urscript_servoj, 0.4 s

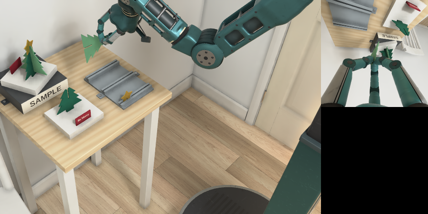R joints -24 30 95 -29 -112 -57, 589 185 229, 53 31 -79, 11 90 42, 0, tips 0 -11 152, 4 2 151, -3 2 150. Torso joints 765. Base. Camera -209 861 983, 44 -55 -71, -73 -68 7
servoj([-0.4228, 0.5168, 1.6668, -0.5053, -1.9493, -0.9985])
rq_move(255)
set_thumb([0.000, -0.011, 0.152])
set_index([0.004, 0.002, 0.151])
set_middle([-0.003, 0.002, 0.150])
set_torso([0.765])
set_base([0.000, 0.000, 0.0000])

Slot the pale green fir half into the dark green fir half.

servoj([-0.3452, 0.4453, 1.7720, -0.0358, -1.9580, -0.4053])
rq_move(209)
set_thumb([0.000, 0.013, 0.136])
set_index([-0.023, -0.013, 0.126])
set_middle([0.022, -0.012, 0.128])
set_base([0.000, 0.000, 0.0002])
